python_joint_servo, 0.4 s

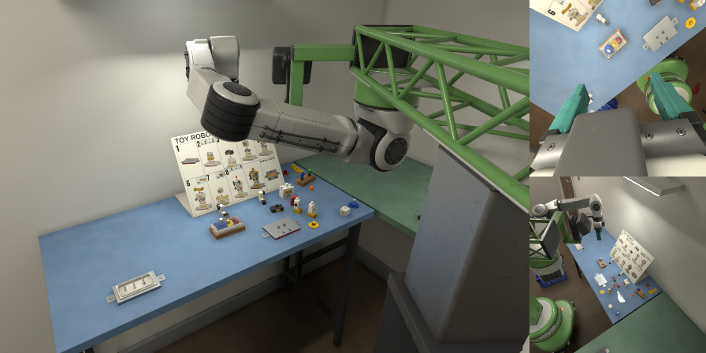R joints -113 106 78 100 -109 -96 10, 560 368 371, 6 0 -100, -1 -100 0, 89. Torso joints 441. Base. Camera -423 299 733, 88 -4 -47, -4 -100 1
arm.servo_j([-1.977, 1.850, 1.355, 1.747, -1.897, -1.668, 0.182])
arm.gripper.move(0.089)
torso.move(0.441)
base.move(0.000, 0.000, 0.000)

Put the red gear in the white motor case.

arm.servo_j([-1.981, 1.672, 1.492, 1.851, -1.702, -1.460, 0.123])
arm.gripper.move(0.031)
base.move(0.000, 0.000, -0.001)
